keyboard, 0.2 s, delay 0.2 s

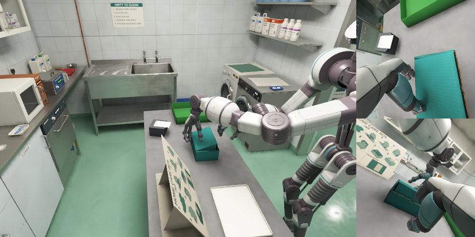R 316 732 1072, -38 93 -1, -93 -38 0, 62, tips 21 16 153, 30 99 155, 6 99 155. L 111 745 1049, 17 84 -51, 57 -50 -65, 90, tips 25 -11 155, 30 -121 154, 6 -121 154. Base. Camera 843, 0 50 87, 100 -1 0

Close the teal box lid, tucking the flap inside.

R> a8 f7 w7 q1 j4 x3 thumb 1 2 -1 index 0 -1 0 middle 0 -1 0 L> z16
